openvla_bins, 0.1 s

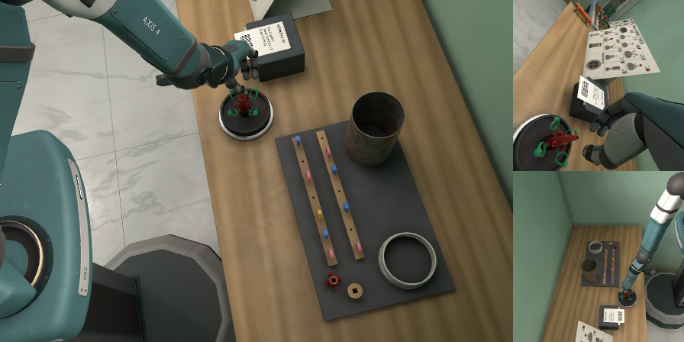R -20 -178 931, 31 43 85, 32 -89 33, 23, tips 15 29 124, 23 65 125, 6 69 125. Base. Camera 945, -8 -36 -93

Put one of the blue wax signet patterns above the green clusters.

141 137 123 132 130 142 58 128 129 128 128 128 128 128 130 127 128 128 128
